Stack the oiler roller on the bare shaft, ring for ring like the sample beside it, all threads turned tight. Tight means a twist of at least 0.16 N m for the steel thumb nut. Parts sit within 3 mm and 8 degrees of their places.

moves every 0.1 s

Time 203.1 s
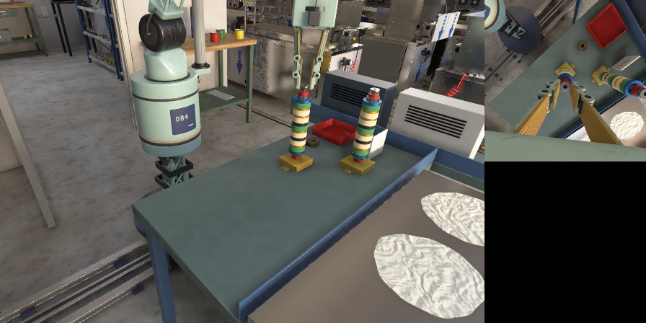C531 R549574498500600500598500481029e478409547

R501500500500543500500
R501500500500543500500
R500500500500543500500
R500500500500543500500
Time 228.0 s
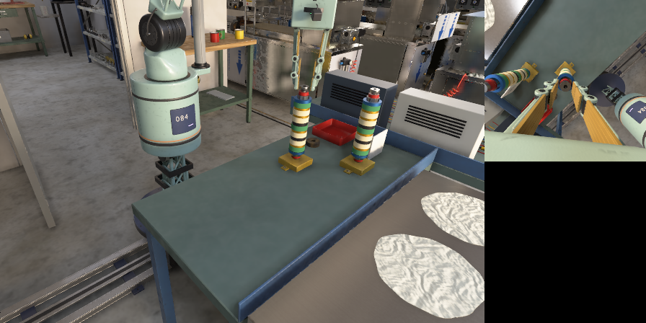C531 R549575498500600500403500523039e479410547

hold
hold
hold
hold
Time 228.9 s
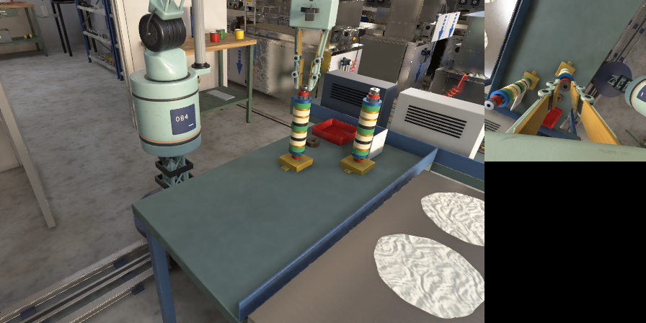C531 R549575498500600500415500552028e479410547

R500500500499544500500
R500500500499544500500
R500500500500544500500
R500500500501544500500
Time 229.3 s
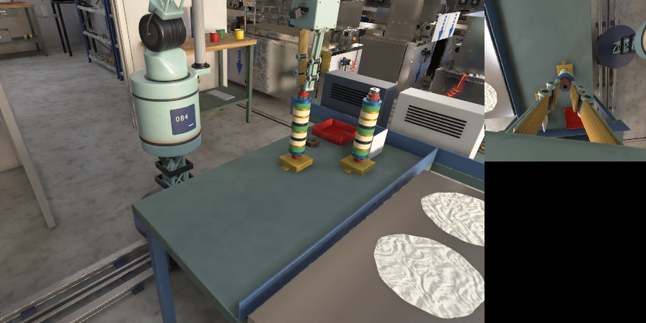C531 R549575498500600500462500592028e479410547

R500500500500544500500
R500500500500544500500
R500500500500543500500
R500500500500543500500
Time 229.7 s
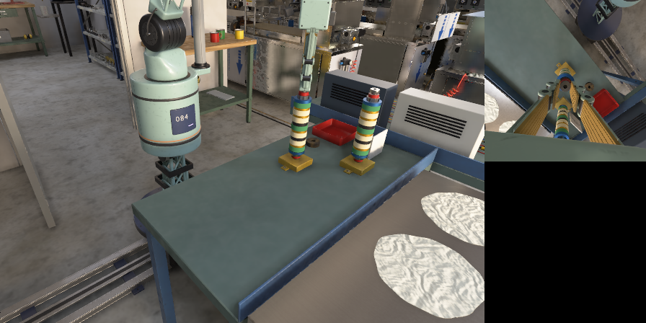C531 R549575498500600500523500597028e479410547

R500500500500544500500
R500500500500544500500
R500500500500544499500
R500500500500543500500
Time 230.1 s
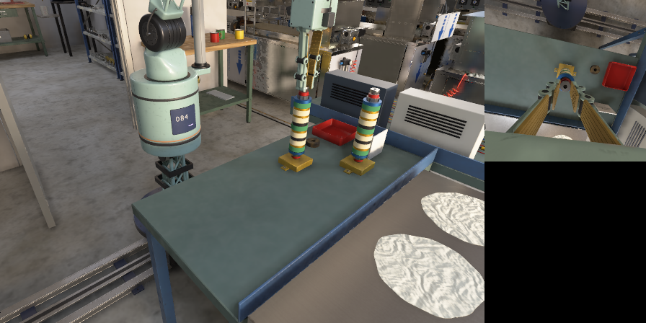C531 R549575498500600500576500565028e479410547

R500500500500543500500
R500500500500543500500
R500500500500544499500
R500500500500544500500
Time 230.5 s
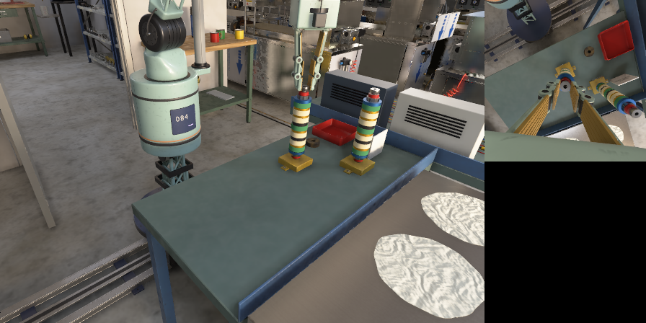C531 R549575498500600500600500509028e479409547

R500500500500544500500
R500500500500544500500
R500500501500544499500
R501500500500538500500
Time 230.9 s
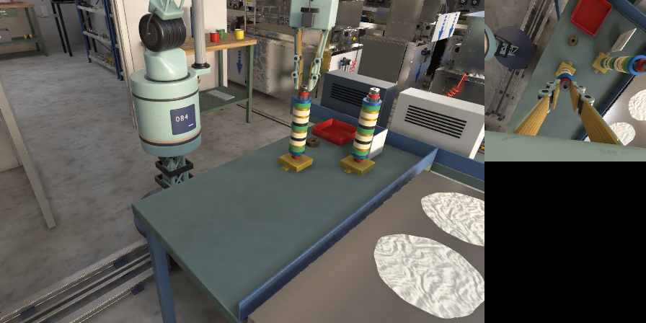C531 R549575498500600500586500450029e479409547

R501500500500527500500
R500500500500493500500
hold
hold
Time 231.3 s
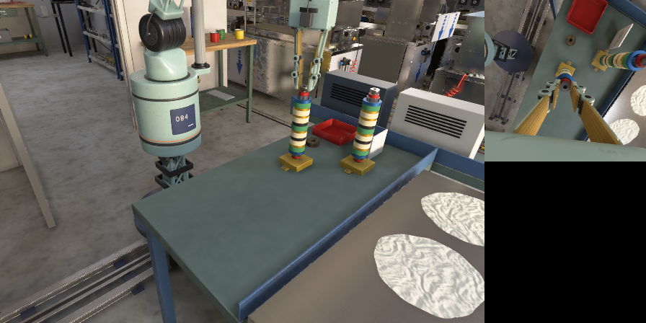C531 R549576498501600499587499450028e478409547

hold
hold
R500500500500515500500
R500500500500530500500
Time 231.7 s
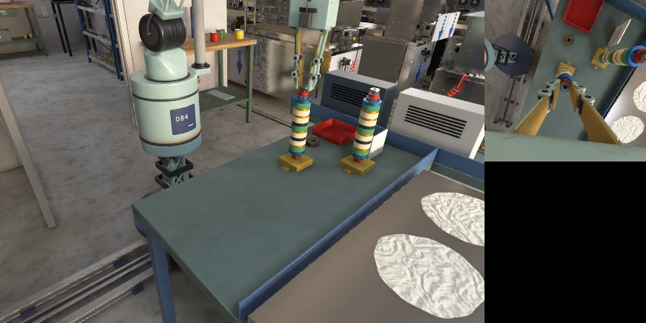C531 R549576498500600500580500440029e478409547

R500500500500537500500
R500500500500536500500
R500500500500531500500
R500500500500526500500
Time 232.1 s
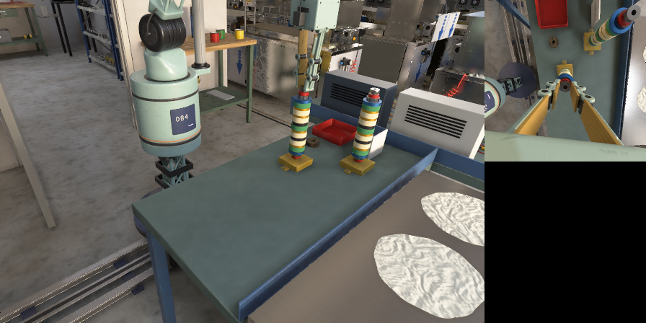C531 R549576498500600500544500410029e479410547

R500500500500517500500
hold
hold
hold
R499500500500501500517
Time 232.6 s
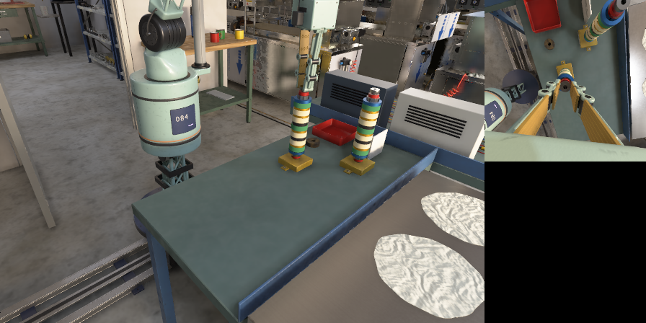C531 R549576498500600500535500406029e479410547

hold
hold
R500500500500500500500
hold
hold
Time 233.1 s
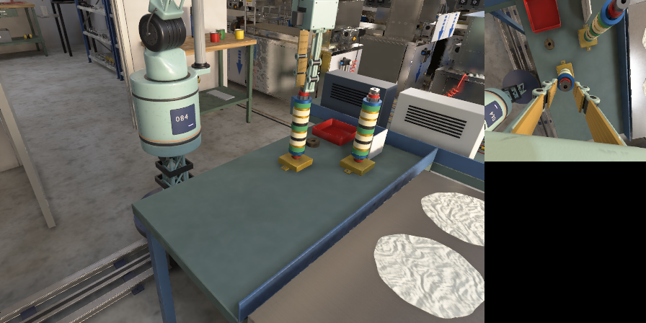C531 R548576498500600500535500406046e479409547

R500493500500500500540
R500481500500500500540
R496470503500500500535
R488465509
